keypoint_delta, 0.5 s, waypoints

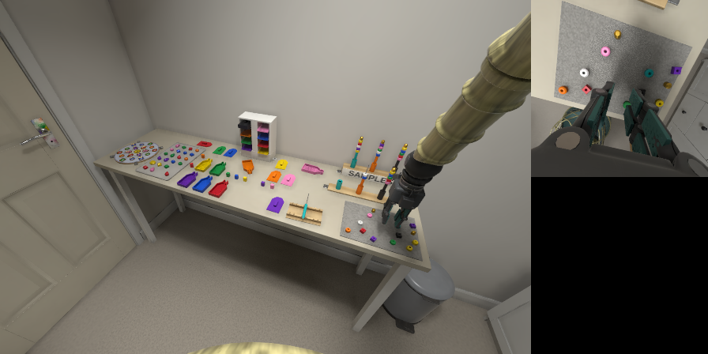R 443 563 489, 0 100 1, 93 1 -38, 28. Camera 1456, 0 62 79, 100 0 0

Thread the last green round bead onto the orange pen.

R513542455501501499501500499
